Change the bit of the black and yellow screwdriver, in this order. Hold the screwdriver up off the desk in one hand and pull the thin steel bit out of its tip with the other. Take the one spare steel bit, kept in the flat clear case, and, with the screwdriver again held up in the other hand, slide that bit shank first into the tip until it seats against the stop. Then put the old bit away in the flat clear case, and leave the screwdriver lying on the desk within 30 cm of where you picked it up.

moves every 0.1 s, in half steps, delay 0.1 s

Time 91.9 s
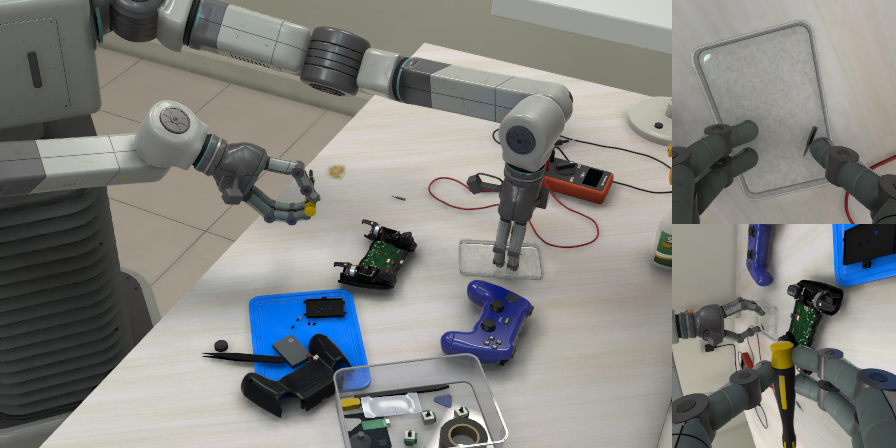C538 R491716537587550496450587497010t500486644i512513646m488513646e353675502 L573742541501600503536497593039t500529645i512473647m488473647e501689601

L496502501
L495500503
L495500503
L495502503i500499500
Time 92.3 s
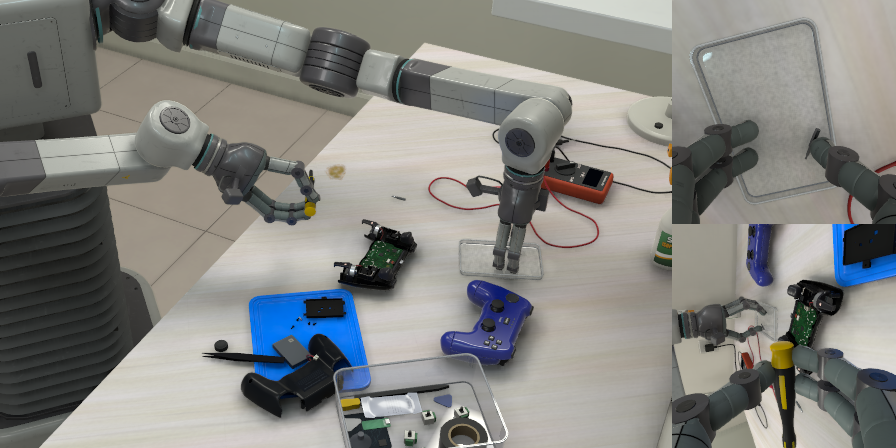C538 R491716537587550496450587497010t500486644i512513646m488513646e353675502 L574743541501600502536498593039t500529645i512473647m488473647e500689601

hold
Lm500499500
L496496501
Rm500476488
hold
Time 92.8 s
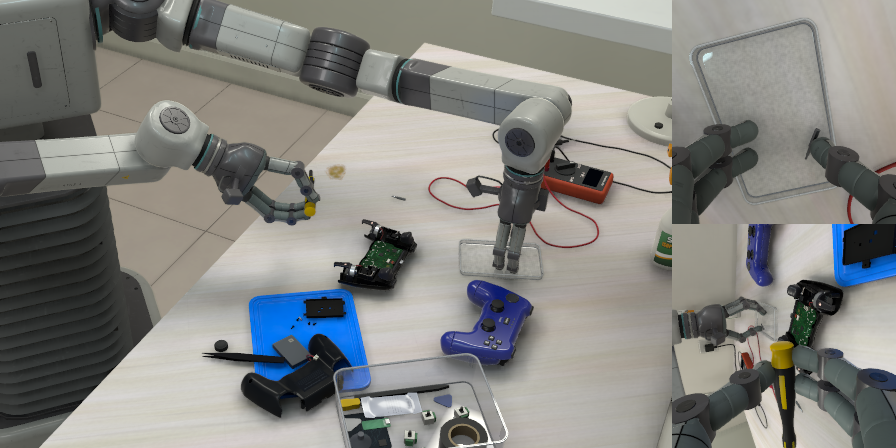C538 R491716537587550496450587497010t500486644i512513646m488513646e353675502 L574743541501600502536498593039t500529645i512473646m488473646e500689601

Li500498500
hold
L497496504i500498501
Lm500499501
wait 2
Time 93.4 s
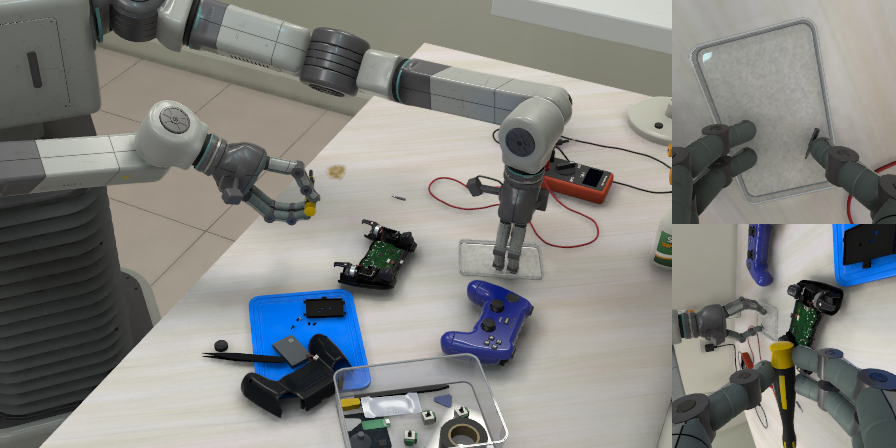C538 R491716537587550496450587497010t500486644i512513646m488513646e353675502 L574743541501600502536498593040t500529645i512471647m488472647e500689601

Lt500498500i500502500m500503500
L495498503t500493501i500508500m500508500
Lt500491501i500509500m500509500
Lt500492498i500507498m500507498
Lt500480492i500516495m500516495
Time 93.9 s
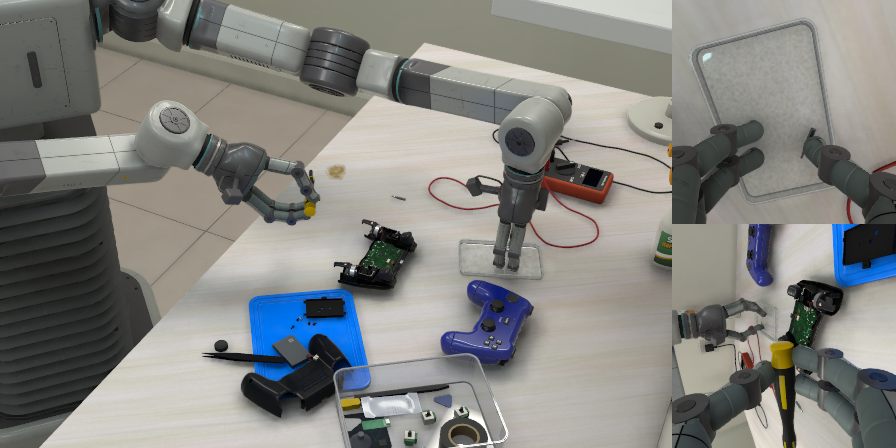C538 R491716537587550496450587497010t500486644i512513646m488513646e353675502 L574743541501600502536498593027t500522646i512478647m488479647e501689601

L496498501t500471486i500524491m500524491
Lt500475487i500522491m500522491
Lt500487494i500514495m500513495
Lt500517509i500489506m500488506
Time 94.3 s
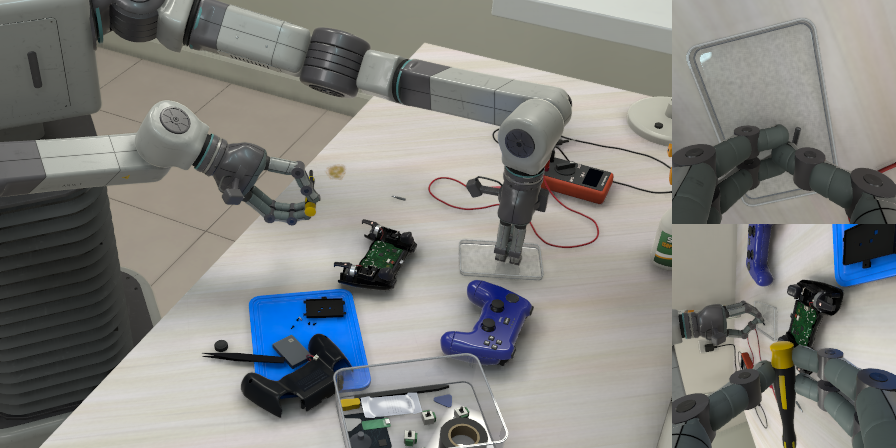C538 R491716537587550496450587497010t500486644i512513646m488513646e353675502 L574743541501600503536497593000t500500637i512496641m488496641e500689601

hold
Lm500490504
Li500495501
Lt500504501m500498500
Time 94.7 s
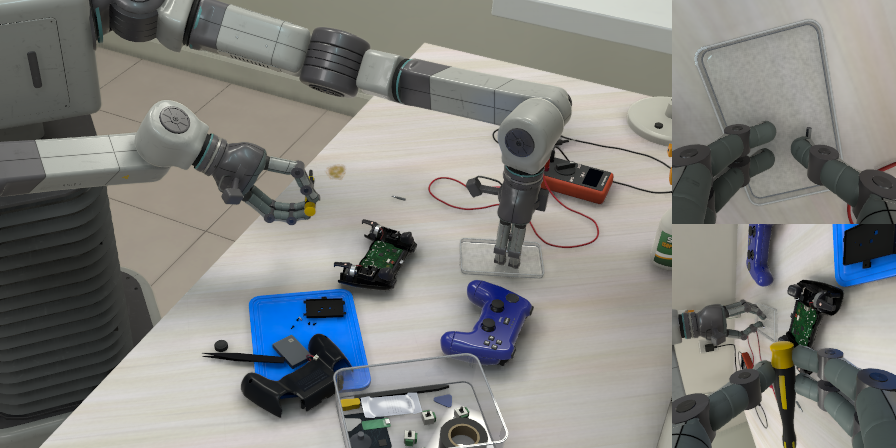C538 R491716537587550496450587497010t500486644i512513646m488513646e353675502 L573743541501600502536497593012t500515645i512485647m488485647e500689601

Lm500499500
Lt500503501
Lt500503501
L497496504
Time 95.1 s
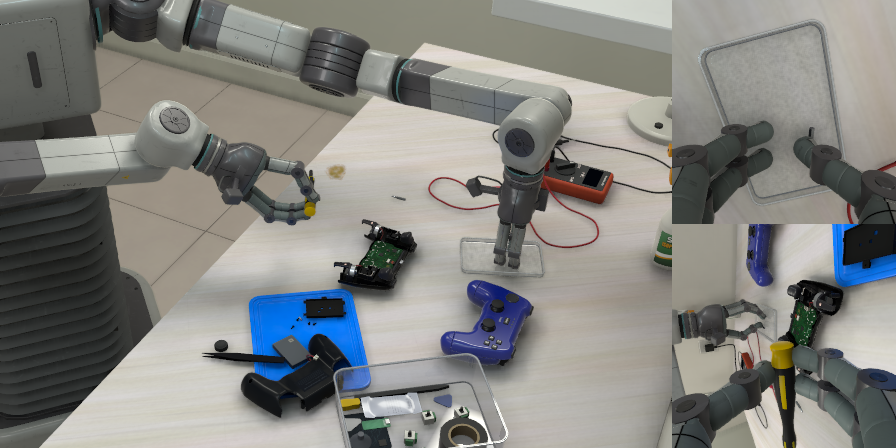C538 R491716537587550496450587497010t500486644i512513646m488513646e353675502 L574743541501600503536497593015t500516645i512484646m488484647e500689601

L497492504t500504501
L496490501t500503501
L496488501t500501500
Lt500498500
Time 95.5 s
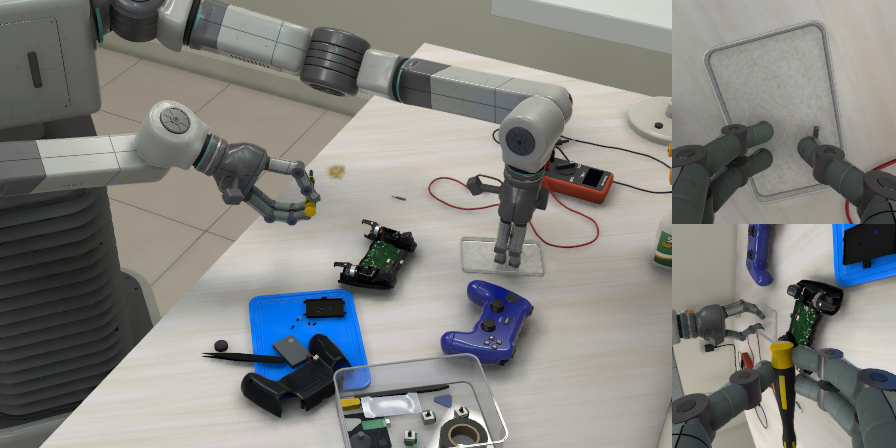C538 R491716537587550496450587497010t500486644i512513646m488513646e353675502 L574742541501600503536497593018t500519646i512484646m488484647e501689601

hold
hold
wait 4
L494494501
hold
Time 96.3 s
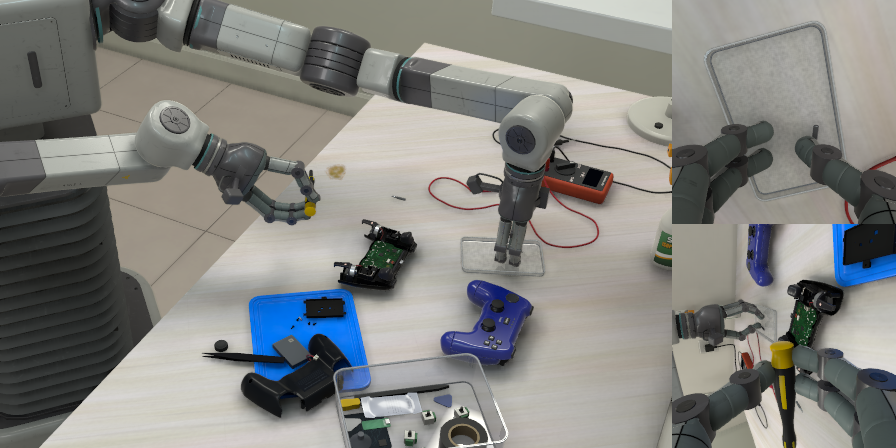C538 R491716537587550496450587497010t500486644i512513646m488513646e353675502 L574742541501600502536497593016t500517646i512484646m488484647e501689601

hold
hold
L495496505500504500500t500504500i500496500m500496500
L495494505500510500500t500509500i500491500m500491500
L493492507498514500500t500510500i500490500m500489500
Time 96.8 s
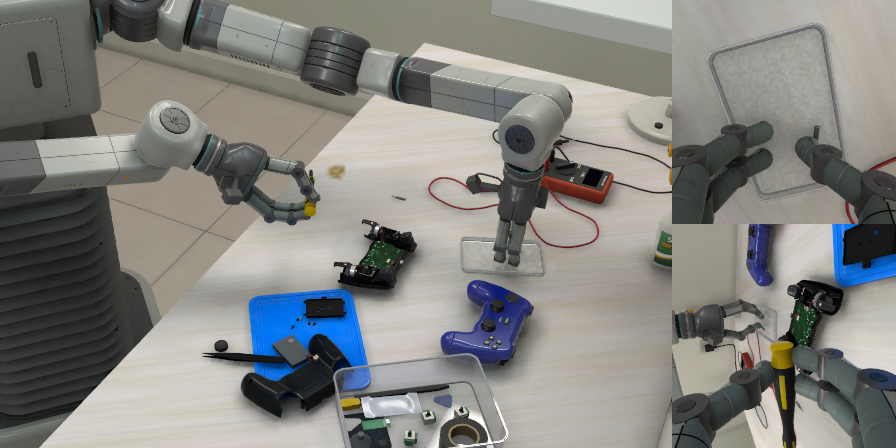C538 R491716537587550496450587497010t500486644i512513646m488513646e353675502 L573742541501600503537497593017t500518646i512483646m488483647e501689601

L492492509496516501500i500492500m500492500
L493494507496514501500
L493494505498510500500
L495494503500506500500
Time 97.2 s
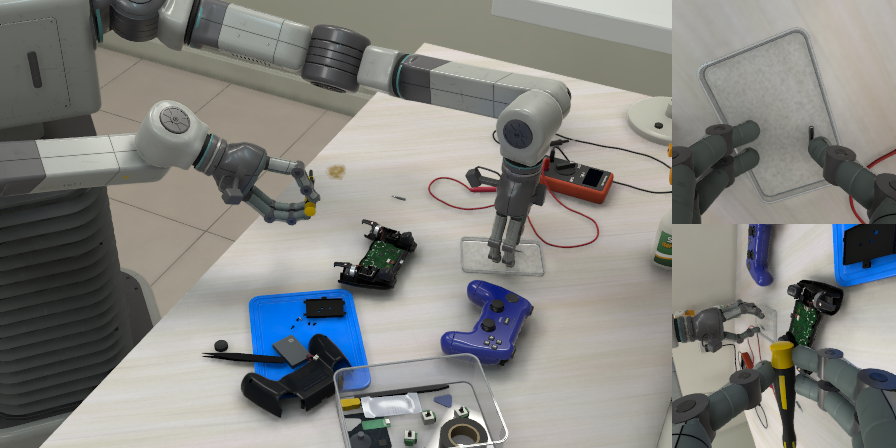C538 R491716537587550496450587497010t500486644i512513646m488513646e353675502 L573741542500600500547499588037t500527646i512473646m488473647e501689604

hold
L495496503
hold
hold
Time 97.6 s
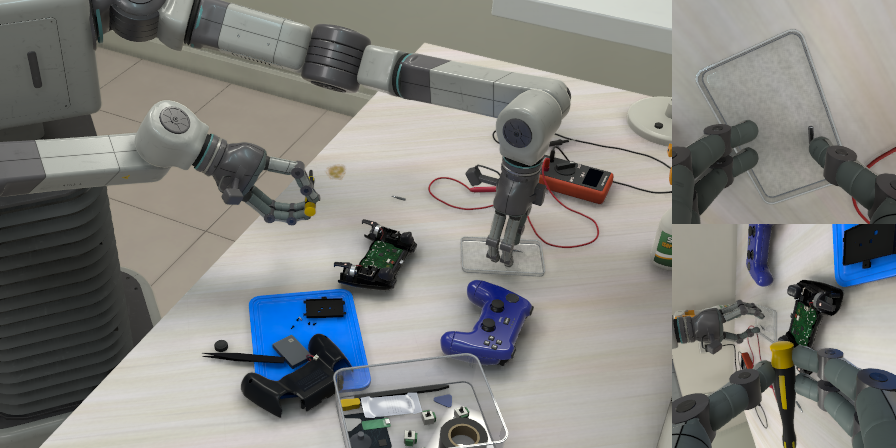C538 R491716537587550496450587497010t500486644i512513646m488513646e353675502 L573741542500600500549499587038t500528646i512473646m488473647e501689604

hold
L497498504
L499500506498500500500
L499502508
L499502506
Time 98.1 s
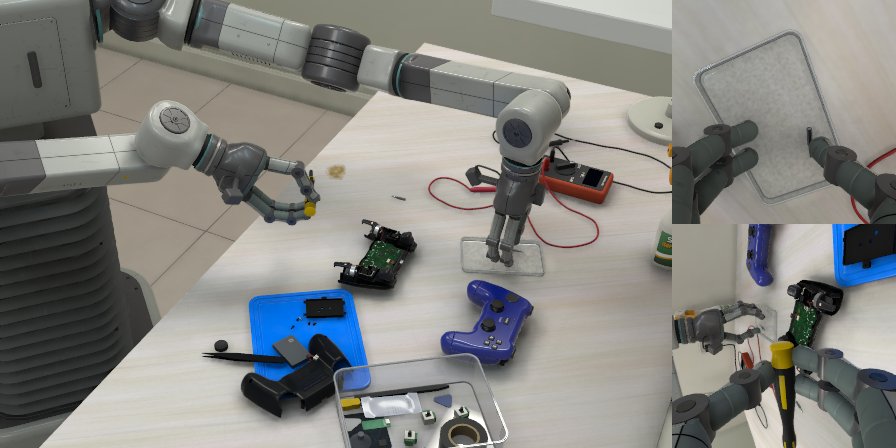C538 R491716537587550496450587497010t500486644i512513646m488513646e353675502 L573741543500600500549500587038t500528646i512473646m488473647e501689605

L497502504
L496502501
L496502501
L496502501
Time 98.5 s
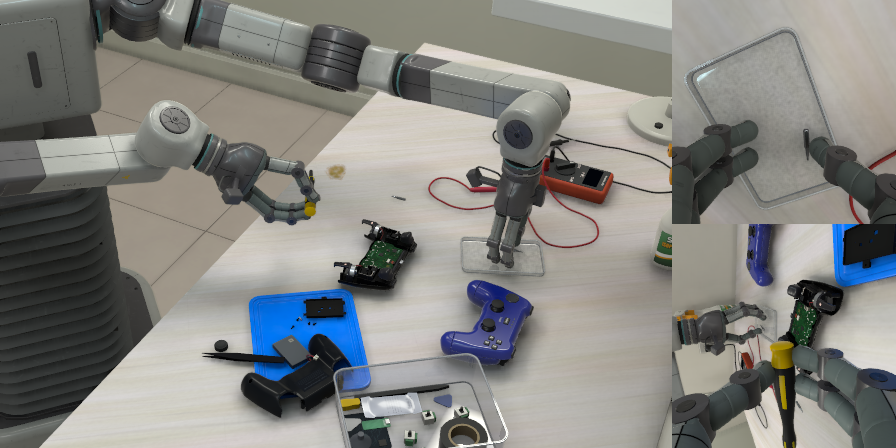C538 R491716537587550496450587497010t500486644i512513646m488513646e353675502 L573743543500600500549500587038t500528646i512473646m488473647e501690605

L495502503
L495502503
Lt500501500
L496496501
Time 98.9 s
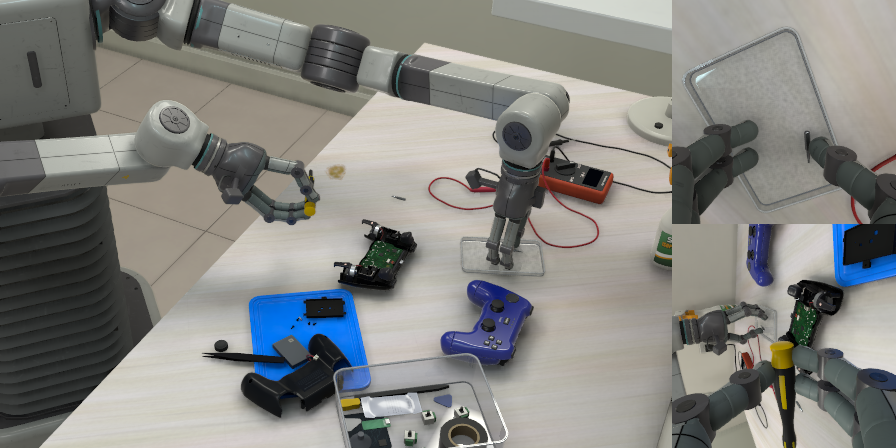C538 R491716537587550496450587497010t500486644i512513646m488513646e353675502 L573743543500600500549500587038t500528646i512473646m488473647e501690605

hold
hold
hold
L497496504
hold
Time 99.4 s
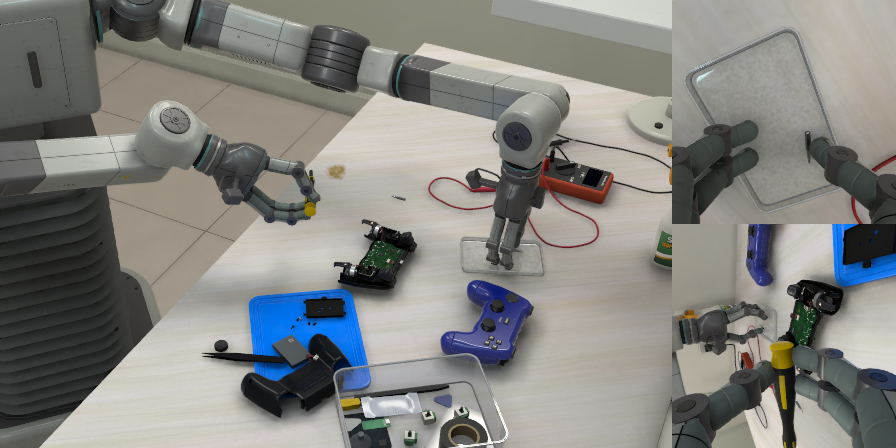C538 R491716537587550496450587497010t500486644i512513646m488513646e353675502 L573743543500600500549500587038t500528646i512473646m488473646e501690605

Lt500499500i500501500m500501500
Lt500493500i500506500m500507500
Lt500488500i500512500m500512500
L496498501t500488500i500512500m500512500
L496498501t500496500i500502500m500502500
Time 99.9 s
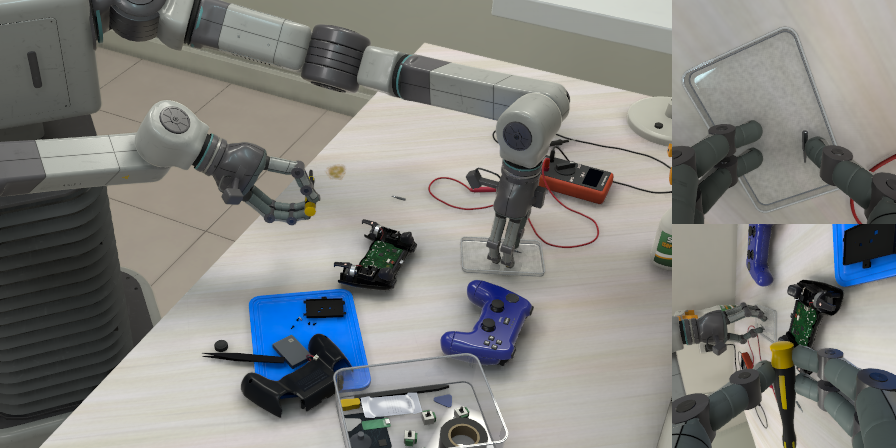C538 R491716537587550496450587497010t500486644i512513646m488513646e353675502 L573743543500600500549500587027t500522646i512478647m488479647e501690605

Lt500485494i500511496m500512496
Lt500474486i500520491m500520491
Lt500472484i500523490m500523490
Lt500483491i500515494
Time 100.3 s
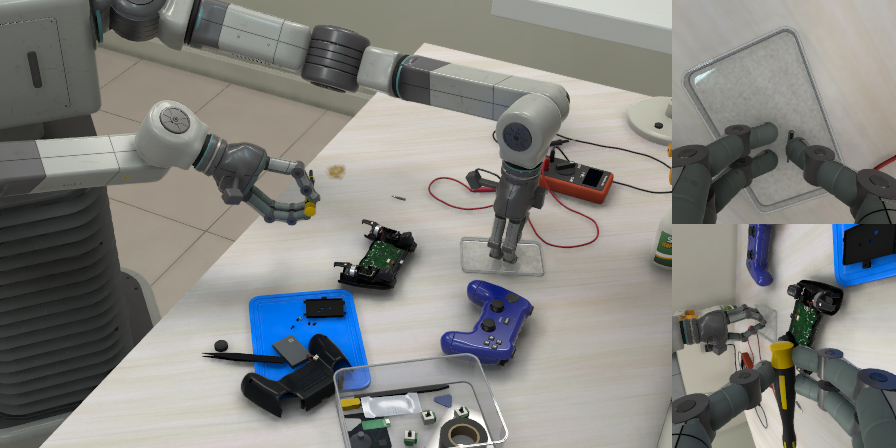C538 R491716537587550496450587497010t500486644i512513646m488513646e353675502 L573744543500600500549500587000t500505640i512492643m488493643e501690605

Lt500513508i500493505m500492505
Li500492505
hold
hold
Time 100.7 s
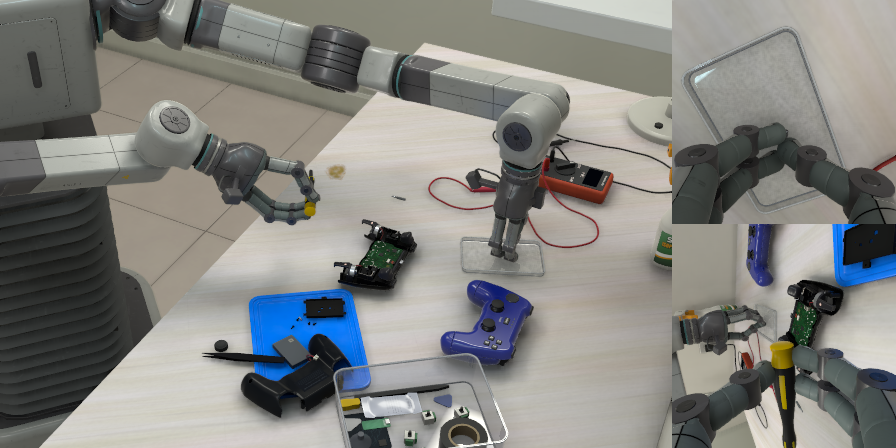C538 R491716537587550496450587497010t500486644i512513646m488513646e353675502 L573744543500600500549500587000t500507643i512491645m488492645e501690605

Lt500503501
hold
Lt500503500
hold
Lt500502501
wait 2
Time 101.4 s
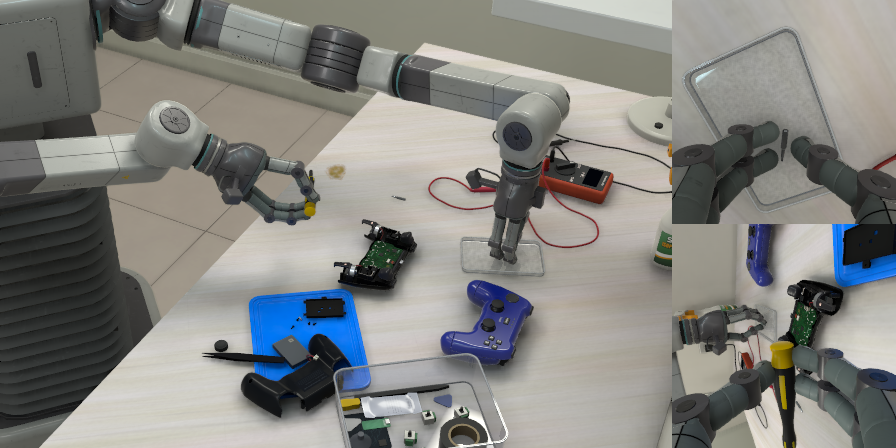C538 R491716537587550496450587497010t500486644i512513646m488513646e353675502 L573743543500600500549500587008t500514646i512488647m488488647e501690605

hold
L498492502
L498486502500498500500
L497482504500490500500t500499500
L499480504500480500500
L503480505500466500500
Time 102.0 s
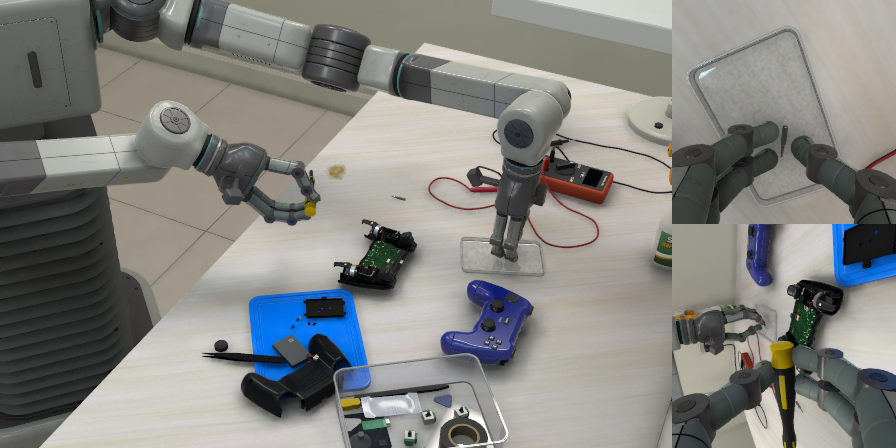C538 R491716537587550496450587497010t500486644i512513646m488513646e353675502 L573742543500600500546500589009t500514646i512488647m488488647e501689605

L505486505500454500500
L505490505500444500500
L507490505500442500500
L507490505500440498500
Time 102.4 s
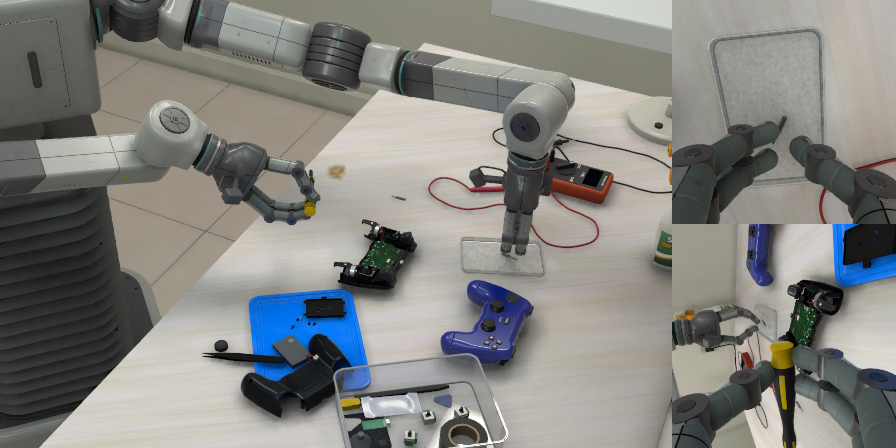C538 R491716537587550496450587497010t500486644i512513646m488513646e353675502 L575739544500600500516500599008t500513646i512488647m488488647e501688603

L507490505500440498500
L507492505500444500500
L505492505498448500500
L503492505500458500500
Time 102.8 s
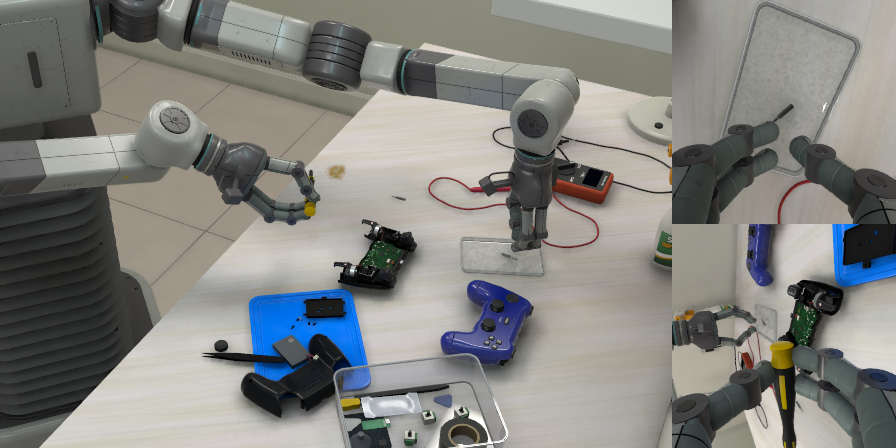C538 R491716537587550496450587497010t500486644i512513646m488513646e353675502 L578738544500600500473500596008t500513646i512488647m488488647e501686601

L501492504500470500500
L498494502500484500500
hold
Rt500529483m500477489
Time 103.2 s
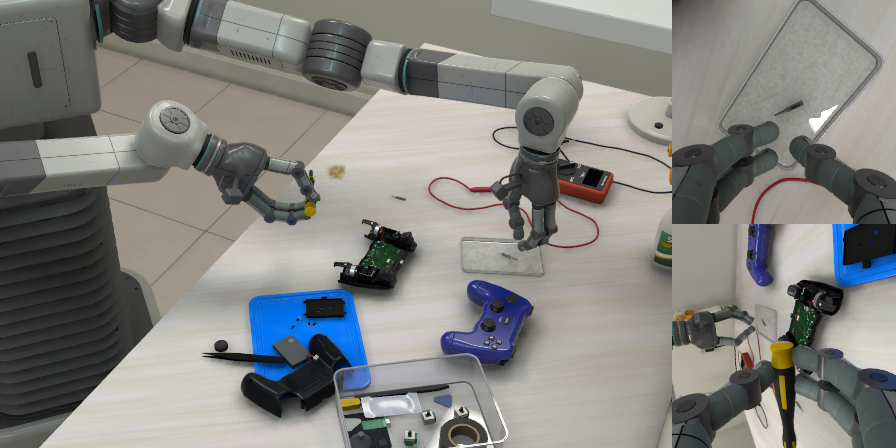C538 R491716537587550496450587497010t500486644i512513646m488513646e353675502 L579738545499600500451500587008t500513646i512488647m488488647e501685599

hold
Lt500501500
Lt500509503i500491503m500491503
Lt500528506i500471506m500471506
Lt500546503i500456503m500456503
Lt500551497i500454498m500454498
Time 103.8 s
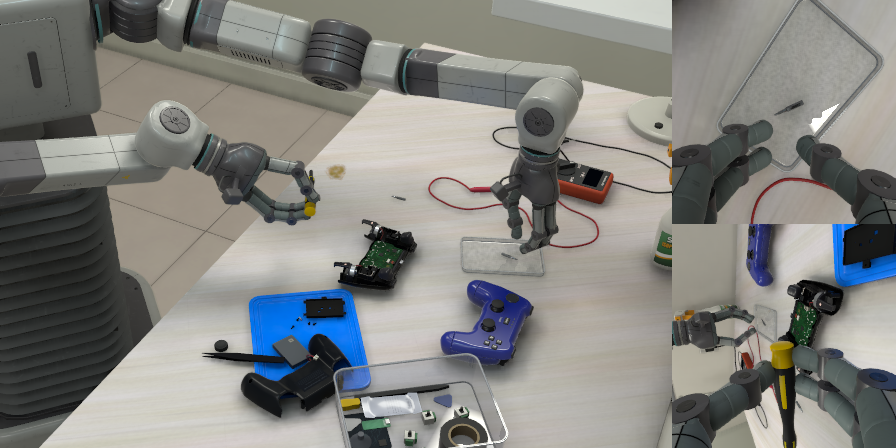C538 R491716537587550496450587497010t500486644i512513646m488513646e353675502 L579738545499600500451500587028t500523649i512478650m488478650e501685599

Lt500536494i500463494m500463494
Lt500520494
hold
hold
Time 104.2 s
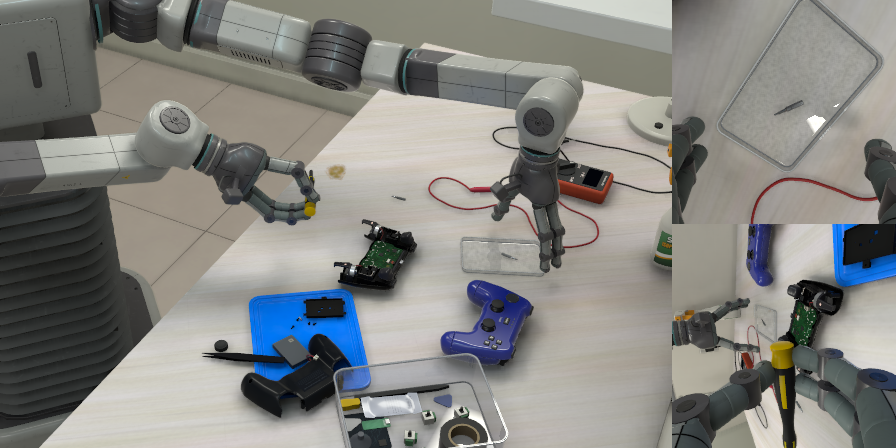C538 R491716537587550496450587497010t500486644i512513646m488513646e353675502 L579738545499600500451500587126t500573646i512430648m488430648e501685599

Lt500497500i500502500m500502500
Lt500491500i500509500m500508500
Lt500487500i500512500m500512500
Lt500489500i500511500m500511500
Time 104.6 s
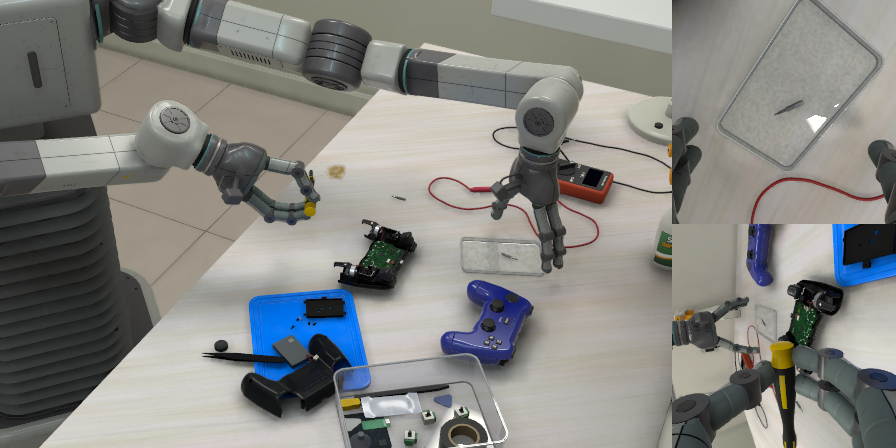C538 R491716537587550496450587497010t500486644i512513646m488513646e353675502 L579738545499600500451500587126t500573646i512428647m488428647e501685599

Lt500491500i500511500m500510500
Lt500494500i500511500m500510500
Lt500495500i500511500m500510500
Lt500495499i500511499m500510499
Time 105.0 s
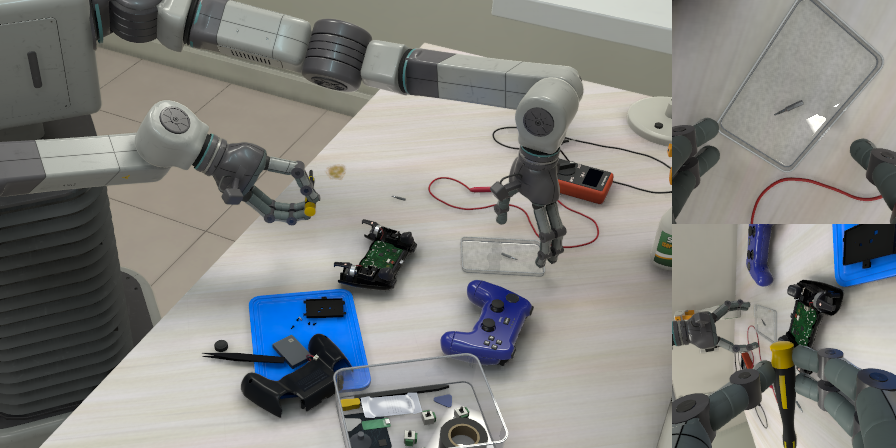C538 R491716537587550496450587497010t500486644i512513646m488513646e353675502 L579738545499600500451500587097t500559646i512445647m488444647e501685599

Lt500493500i500511495m500510497
Lt500492500i500512490m500511492
Lt500491499i500513485m500513486
Lt500491496i500511489m500512487
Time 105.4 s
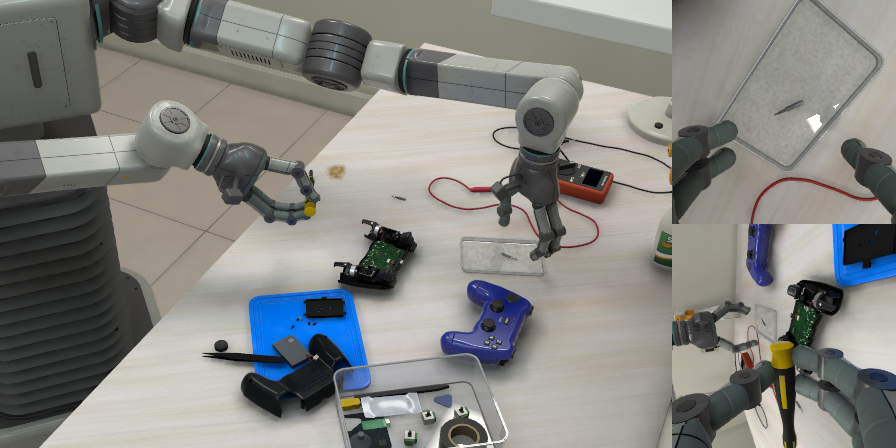C538 R491716537587550496450587497010t500486644i512513646m488513646e353675502 L579738545499600500451500587075t500551646i512460642m488458644e501685599

Lt500491493i500510494m500511492
Lt500491490i500510498m500510497
Lt500488488i500511499m500510499
Lt500490490i500513499m500512499
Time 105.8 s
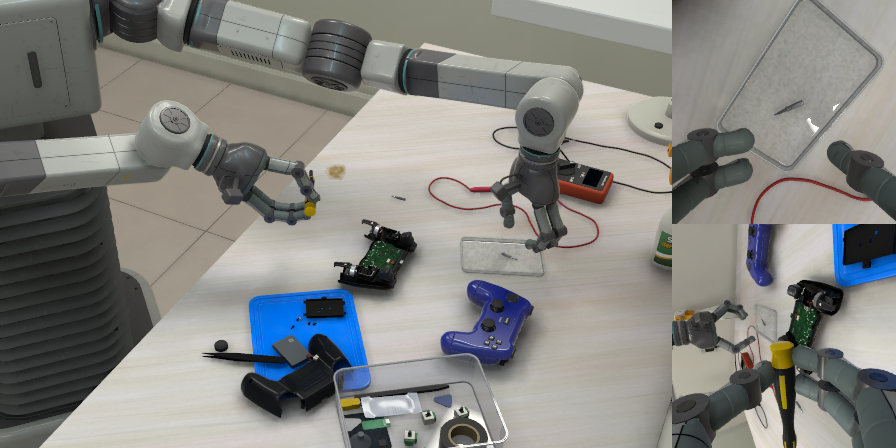C538 R491716537587550496450587497010t500486644i512513646m488513646e353675502 L579738545499600500451500587048t500539639i512474631m488473631e501685599

Lt500492495i500505500m500511500
Lt500494499i500505500m500505500
Lt500495500i500503500m500504500
Lt500493500
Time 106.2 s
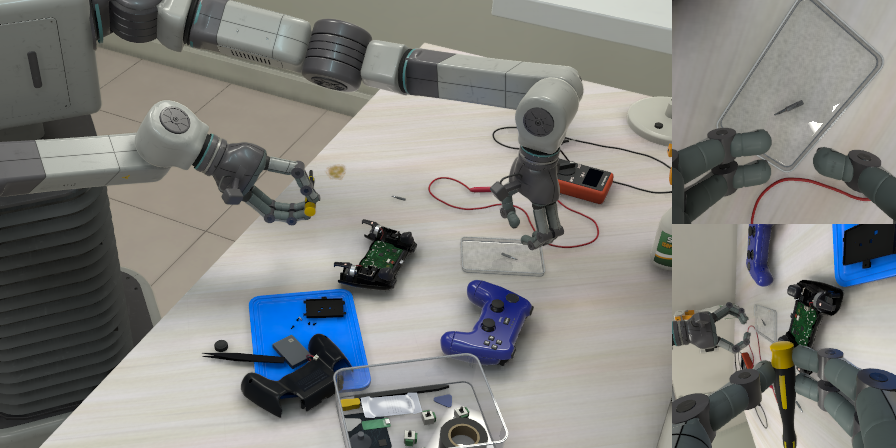C538 R491716537587550496450587497010t500486644i512513646m488513646e353675502 L579738545499600500451500587026t500527629i512484631m488485631e501685599

Lt500493500
Lt500494500
Lt500494500
Lt500495500
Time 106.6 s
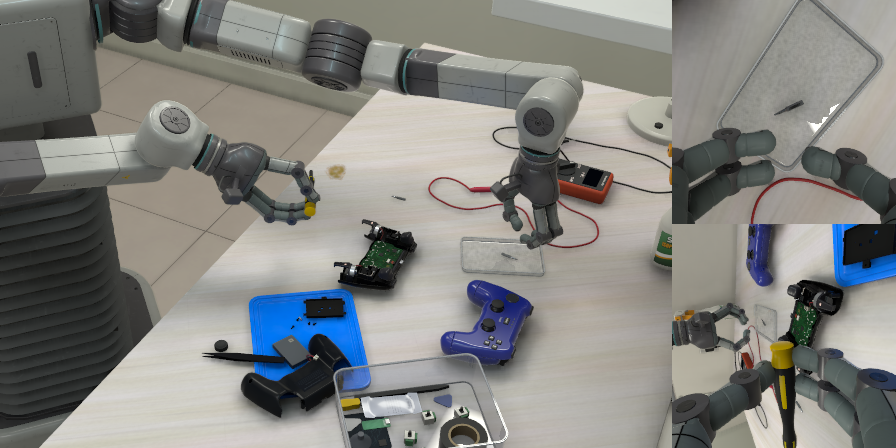C538 R491716537587550496450587497010t500486644i512513646m488513646e353675502 L579738545499600500451500587016t500520630i512487631m488487631e501685599

Lt500498498i500502499m500502499
Lt500498500i500501500m500501500
Li500500501
Li500499500m500499500
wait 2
L490506500500502498500
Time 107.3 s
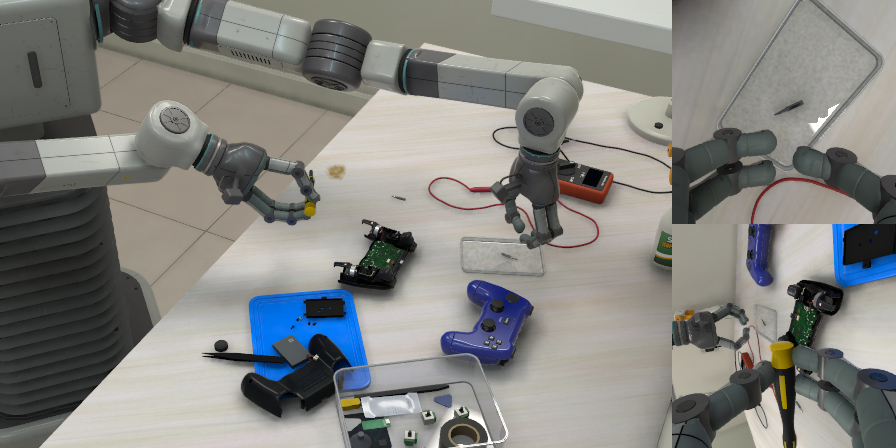C538 R491716537587550496450587497010t500486644i512513646m488513646e353675502 L579738545499600500451500587011t500515630i512487630m488487630e501685599

L484518497500506498500
L483528495498508500500
L483532495498508500500
L486528498500506500500
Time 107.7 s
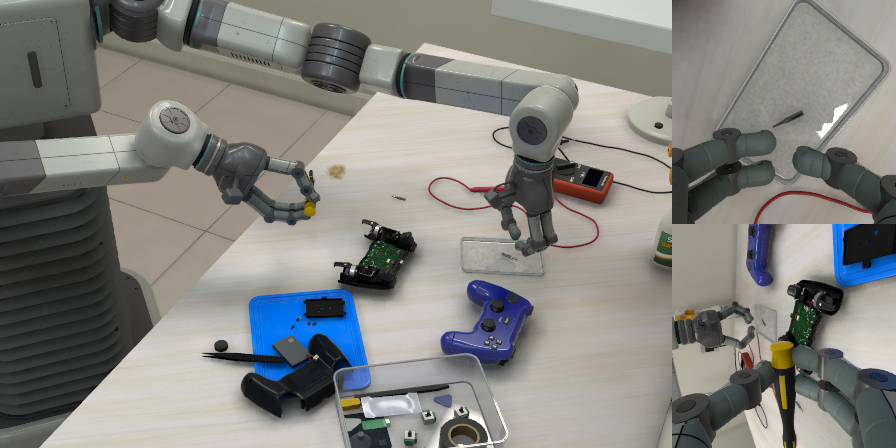C538 R491716537587550496450587497010t500486644i512513646m488513646e353675502 L577742544500600500454500589011t500515630i512487630m488487630e501688601

L490520500
L494512501
L496504501
hold
